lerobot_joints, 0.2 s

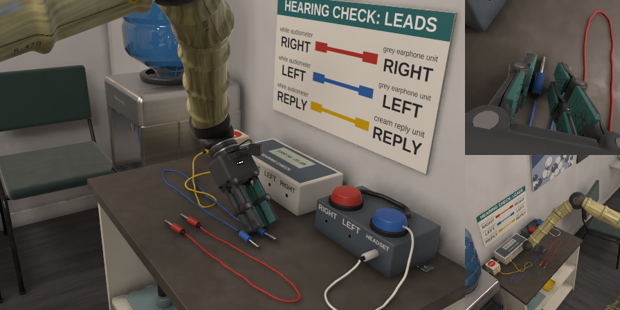R joints 109 15 29 79 104 82 152, 829 -309 33, -16 -67 -73, -97 24 -1, 28. Torso joints 638. Camera 112 -747 516, 76 53 -38, 58 -81 1
{"j1.pos": 109.3, "j2.pos": 15.1, "j3.pos": 29.2, "j4.pos": 78.9, "j5.pos": 103.8, "j6.pos": 81.7, "j7.pos": 152.5, "grip.pos": 25, "t1.pos": 637.9}

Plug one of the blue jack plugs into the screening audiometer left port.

{"j1.pos": 109.3, "j2.pos": 15.2, "j3.pos": 29.1, "j4.pos": 78.9, "j5.pos": 103.6, "j6.pos": 81.5, "j7.pos": 152.5, "grip.pos": 25, "t1.pos": 637.9}
